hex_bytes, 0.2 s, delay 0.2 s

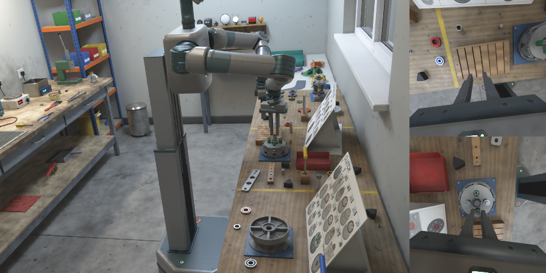R 287 840 1899, 0 100 -1, -91 0 40, 19. L 261 824 2123, 0 100 0, -19 0 -98, 29. Base. Camera 953, -4 40 92, 100 10 0

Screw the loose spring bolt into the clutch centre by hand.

8008008007FE802809FFF800800800800800800C50800800800
